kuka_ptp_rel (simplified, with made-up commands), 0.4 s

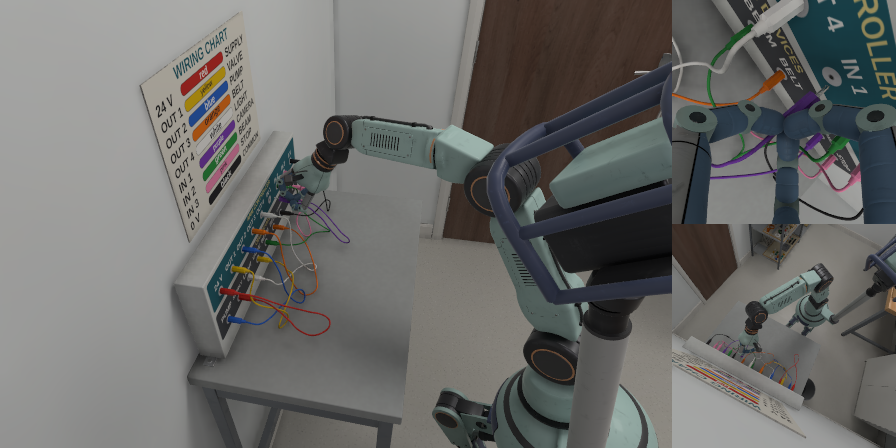R joints 13 13 74 23 51 24, 639 -70 164, 54 14 -83, 62 -74 27, 2, tips 0 -8 133, 8 4 128, -6 7 134. Torso joints 89. Base. Camera 131 664 829, 35 -68 -64, -89 -45 -2

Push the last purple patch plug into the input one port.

PTP_REL {A1 -0.16, A2 0.30, A3 -0.47, A4 -0.18, A5 0.10, A6 0.27}
GRIP(0.0)
SET_thumb({thumb_x 0.0, thumb_y -0.9, thumb_z 1.4})
SET_index({index_x 1.2, index_y 0.5, index_z 1.3})
SET_middle({middle_x -1.2, middle_y 0.3, middle_z 1.9})
